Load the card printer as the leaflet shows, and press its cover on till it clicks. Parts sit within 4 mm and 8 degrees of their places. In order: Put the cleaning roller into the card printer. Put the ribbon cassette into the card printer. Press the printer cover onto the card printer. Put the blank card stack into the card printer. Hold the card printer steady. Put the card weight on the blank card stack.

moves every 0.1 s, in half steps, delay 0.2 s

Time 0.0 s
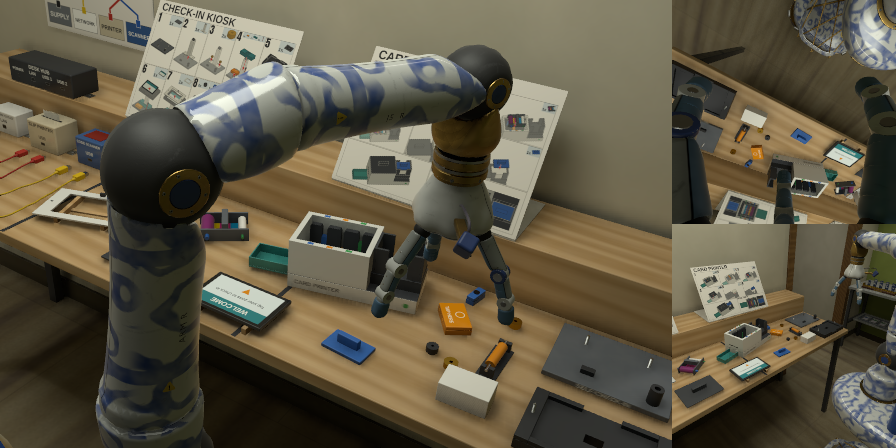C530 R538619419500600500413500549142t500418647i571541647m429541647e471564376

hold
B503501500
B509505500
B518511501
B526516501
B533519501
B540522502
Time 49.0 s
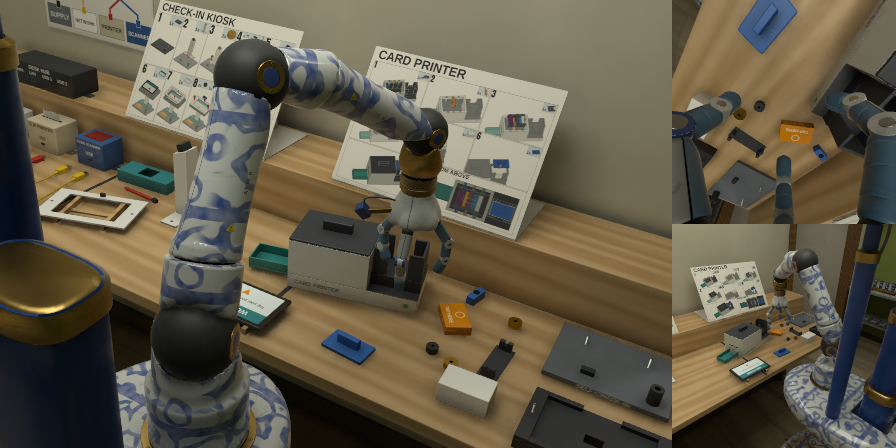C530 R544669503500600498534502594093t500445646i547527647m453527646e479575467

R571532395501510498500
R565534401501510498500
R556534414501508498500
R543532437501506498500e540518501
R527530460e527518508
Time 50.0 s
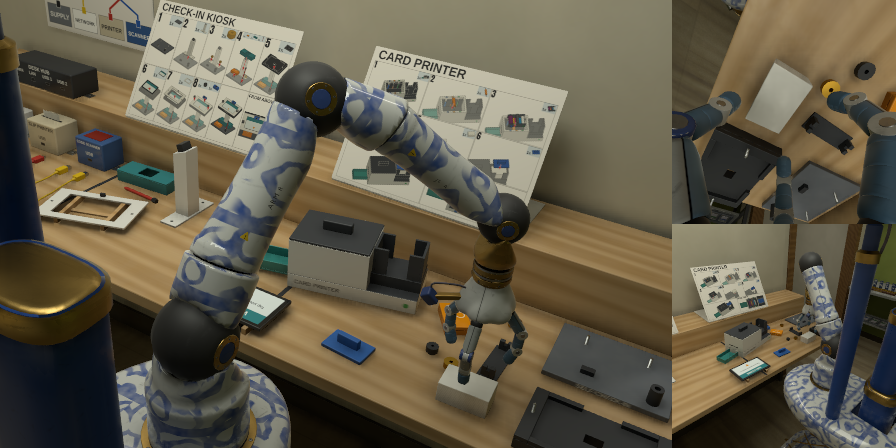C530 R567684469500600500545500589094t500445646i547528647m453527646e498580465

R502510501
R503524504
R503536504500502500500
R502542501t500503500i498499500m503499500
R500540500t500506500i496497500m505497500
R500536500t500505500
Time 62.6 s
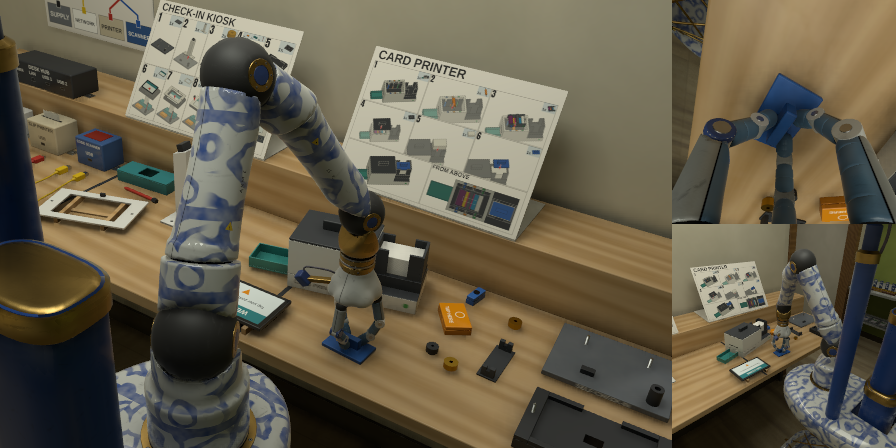C530 R519699495500600500557500582019t500483647i514509647m485509647e474575469

Rt500515493i486491490m514492491
Rt500522489i477486484m521487484
Rt500522488i479486485m520486485
R500498500i485486489m513486489
Ri487486489
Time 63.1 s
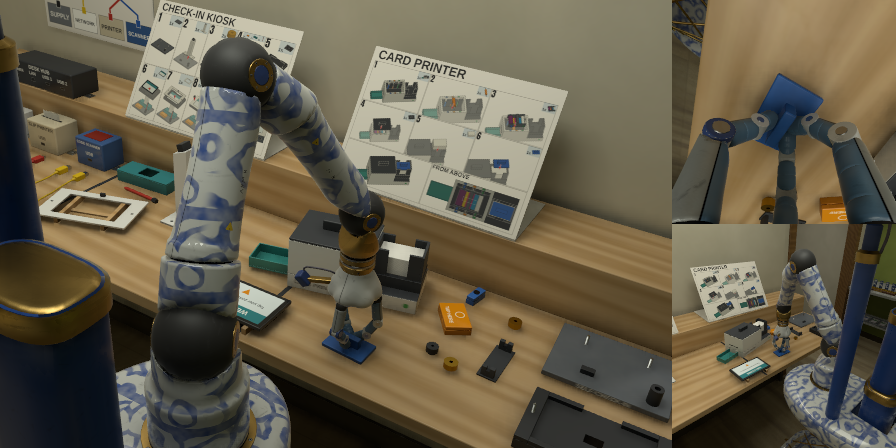C530 R519699495500600500557500582007t500485646i506507643m494508642e474575469

Ri487485489
Ri484486487m516487488
hold
R500498500
R500488500
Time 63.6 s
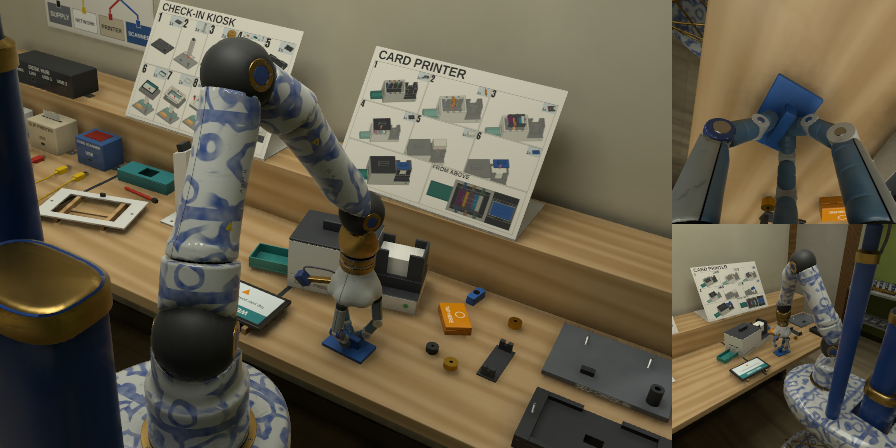C530 R519699495500600500557500582007t500485646i506507643m494508643e474575468

R500474500
R501456503
R503440506
R509422516e481482464
R517410532501498498500
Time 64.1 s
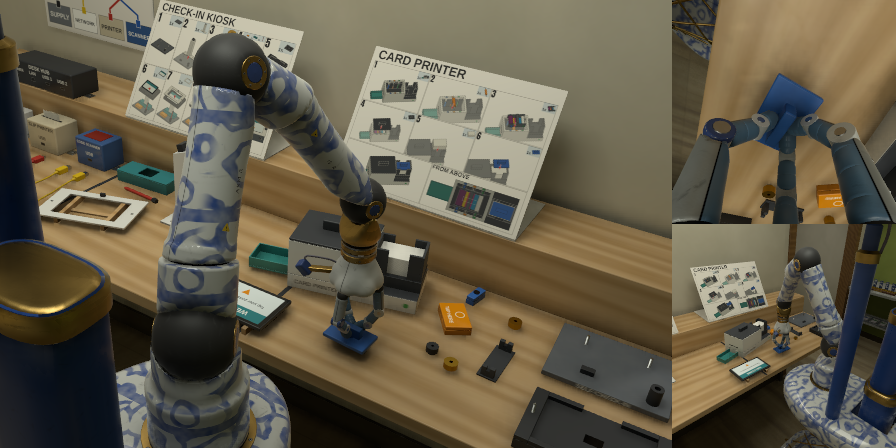C530 R519692495500600500557500582006t500485646i506507643m494508643e473573465

R526404548502492496500
R534402562500486496500
R544414581501482494500
R551438594501480494500
R558470602503480495500
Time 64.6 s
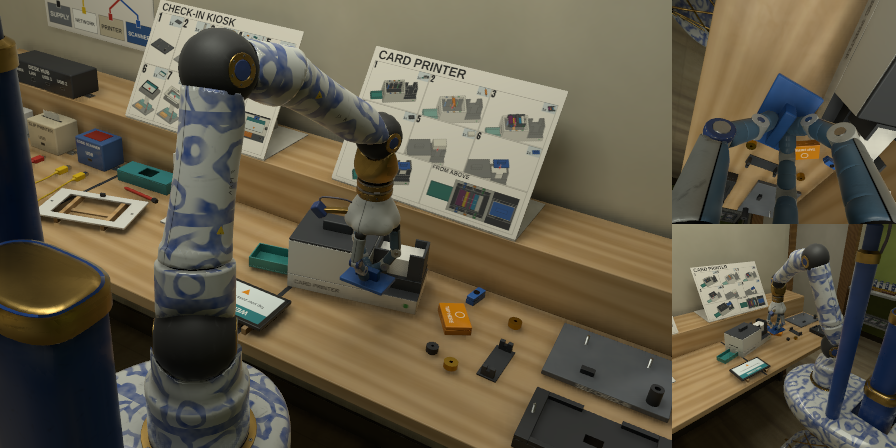C530 R526668507503600501550498586006t500485646i506507643m494508643e470569457

R559494605504480493500
R551512594506480494500e530552574
R541522575506480494500
R527528547506484494500
R514528524505490496500
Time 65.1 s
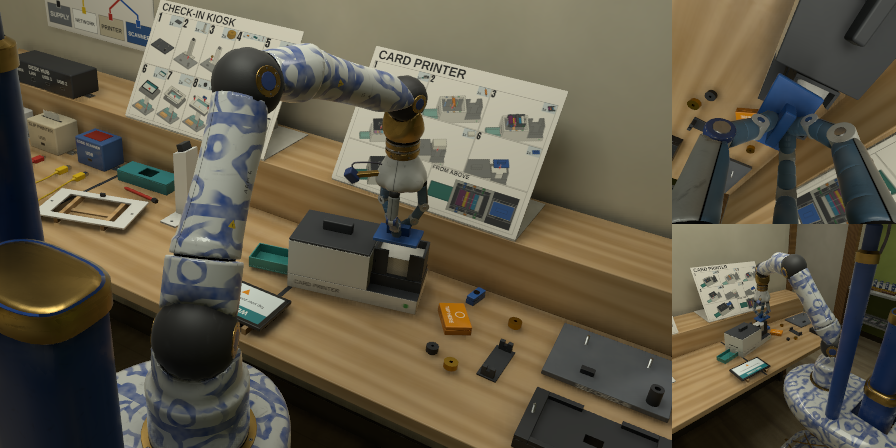C530 R540663533507600504534494594006t500485646i506507643m494508643e476580477

R504518509
R501506503503498499500
R500500500
hold
hold
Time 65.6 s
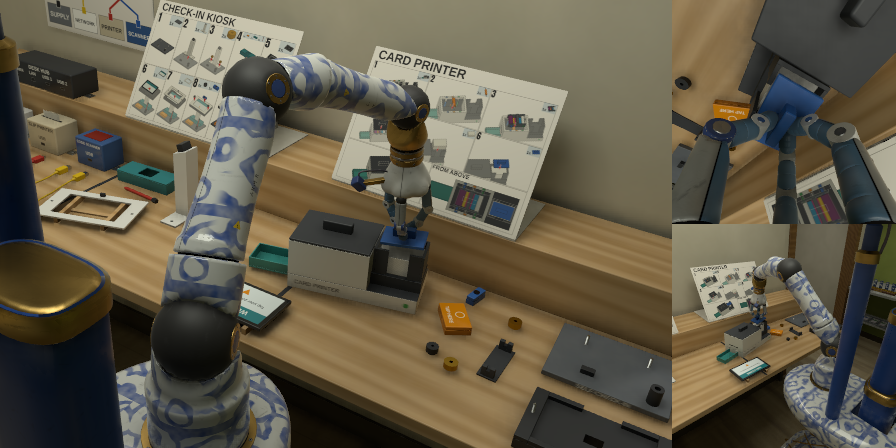C530 R543668538509599507528491596006t500485646i506507643m494508643e479585481

R500502504498500499500
R502504508
R502508508497500501500
R503512504
R499512502
R498510499
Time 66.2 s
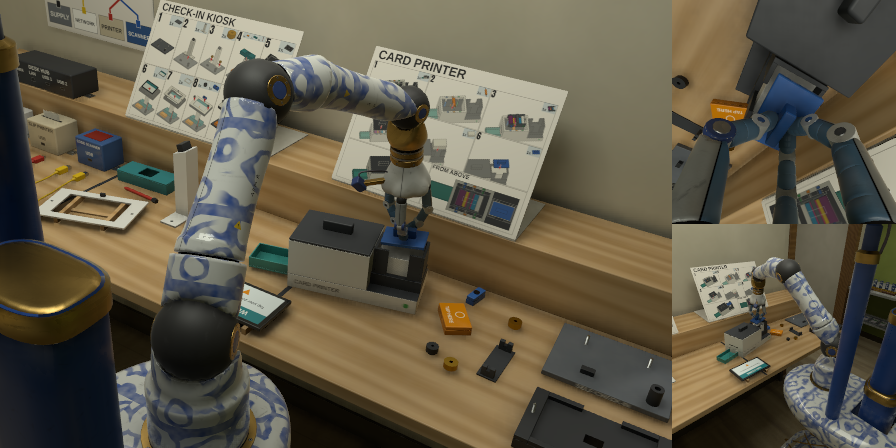C530 R543669539509599506528492596006t500485646i506507643m494508643e480586483

R498506499503500504500
R498504499502500508500m515486487
R500502496502500508500
R498502495501500507500
R501506498494500506500
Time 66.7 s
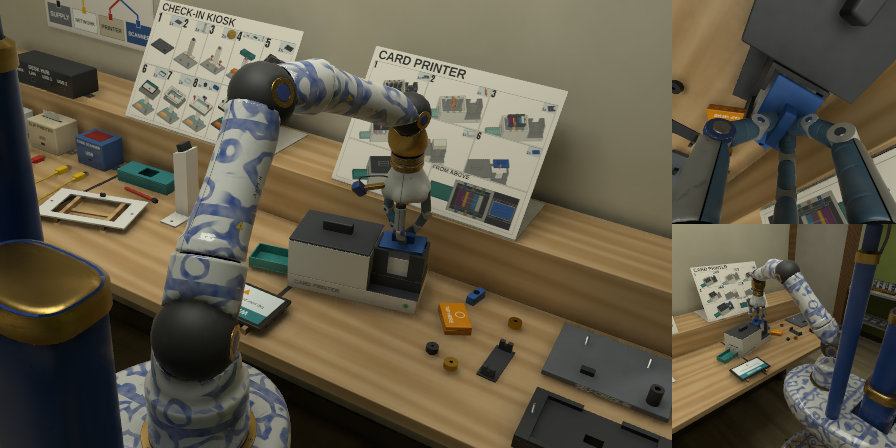C530 R543671539506600507528492596006t500485646i506507643m494508643e481587483

R504510502488500505500
R503514504486500504500
R500514504487500502500
R501512503
R502508501
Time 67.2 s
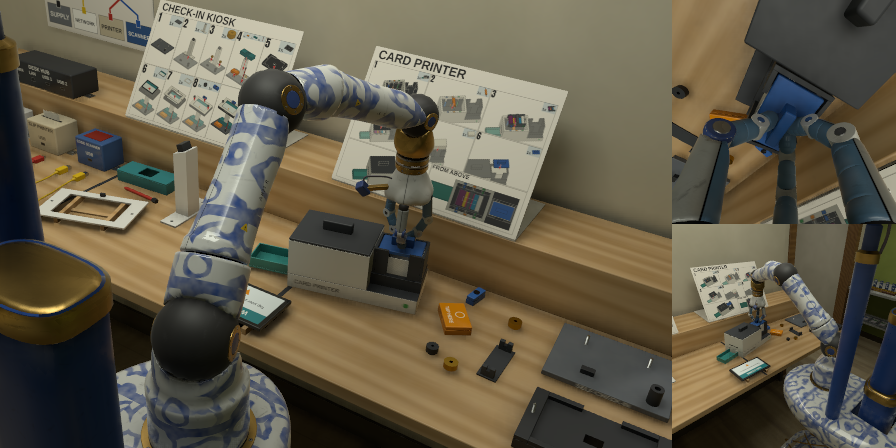C530 R543674539501600500528500596006t500485646i506507643m494507643e484591487

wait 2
Rt500516492i488489490m512489490
Rt500505498i496496497m504496497
Rt500499500i501500500m499500500
R500502500t500499500i501501500m499501500
Rt500498500i501501500m499501500
Rt500498500i502501500m498501500
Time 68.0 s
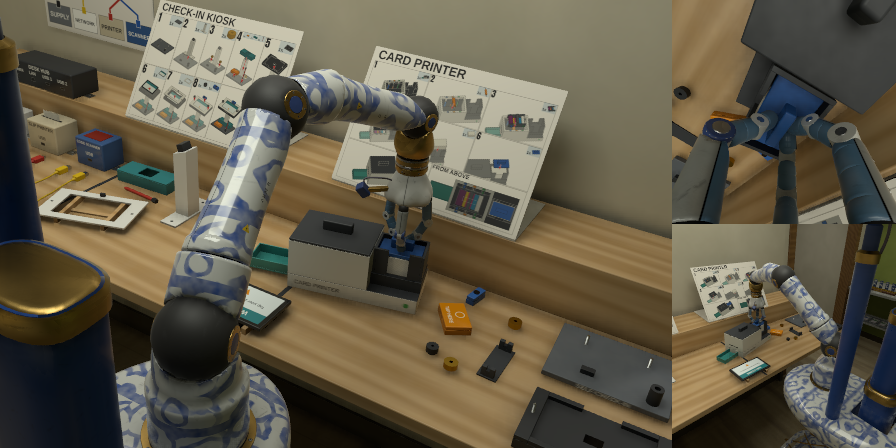C530 R543675539501600497528503596009t500484646i507508643m493509643e485593488

Rt500496500i503501500m497501500
Rt500496500i504501500m497501500
Rt500495500i502501500
R500496500
R500486500
R501470498t500500501i502500501m498500501
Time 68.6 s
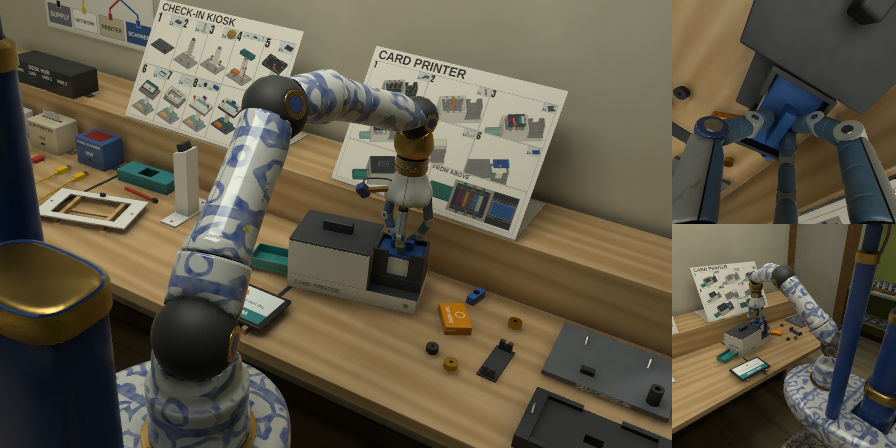C530 R543675539501600497528503596017t500480645i511510643m490510643e485593488

R499448497i505500502m495500502
R495430493t500496501i511503503m489503503
R485416473t500490500i515506502m485506502
R475414454t500490500i513506501m487506501e469452456
R467432443t500493500
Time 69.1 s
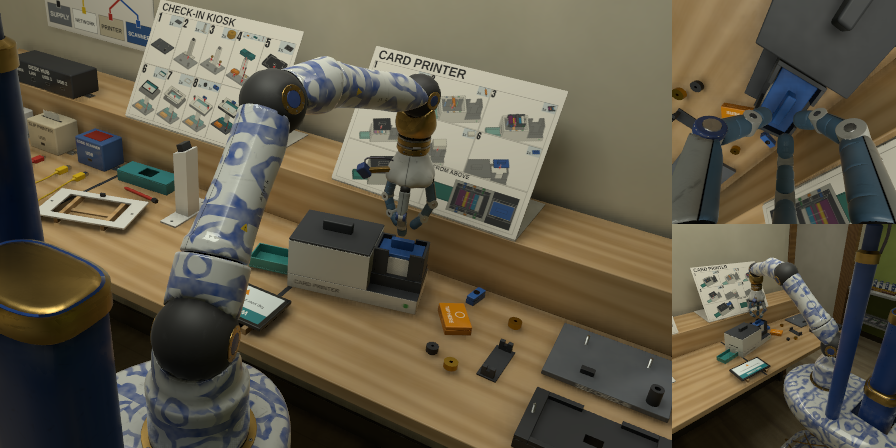C530 R542663538501600497528502596028t500476647i517512646m483512646e484590486

R467452443
R475470454
R484482471
R492492489
hold
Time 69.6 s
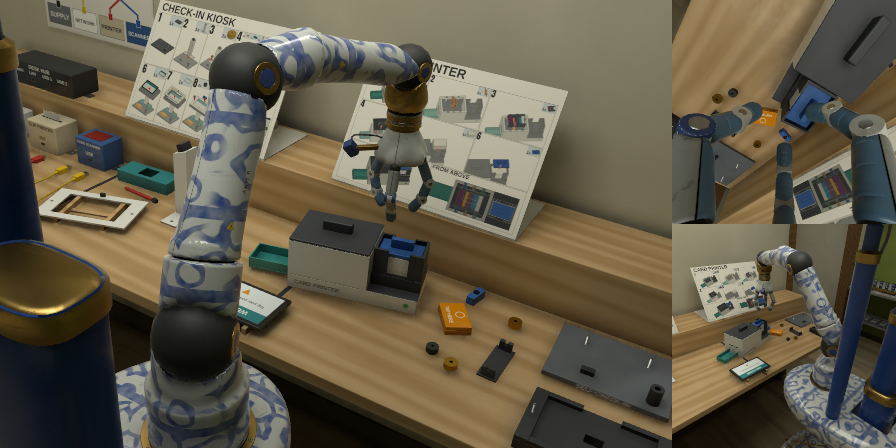C530 R535649525501600498528502596049t500467647i528517646m472517646e476577472

R500500500
hold
hold
hold
hold
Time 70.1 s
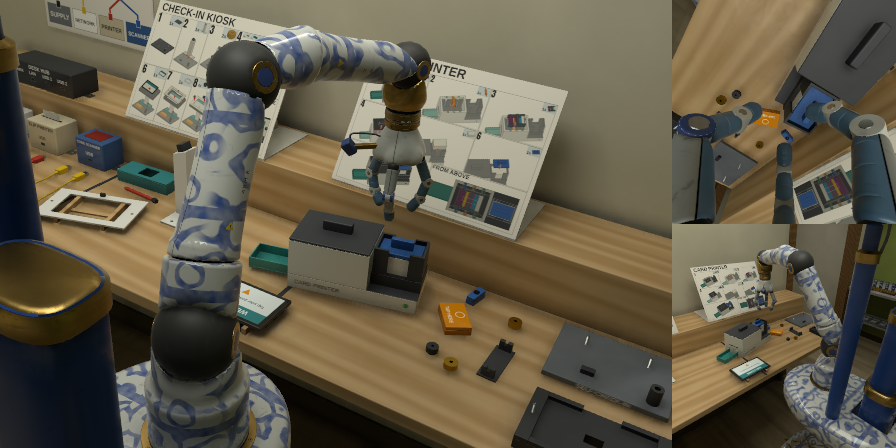C530 R535648524501600497528502596050t500467647i528517646m472517646e476576471

hold
hold
hold
hold
hold
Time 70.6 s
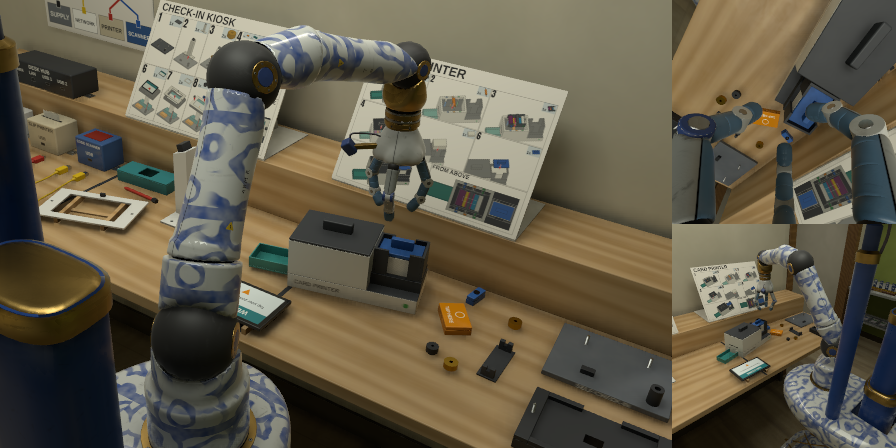C530 R535648524501600497528503596050t500467647i528517646m472517646e476576471

done
